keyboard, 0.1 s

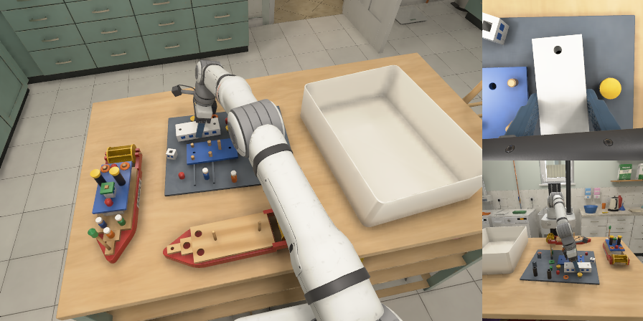R -184 754 729, -29 95 -6, -19 0 98, 56. Base. Camera 796, -4 79 61, 100 5 0

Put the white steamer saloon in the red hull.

> d3 r16 s6 x13
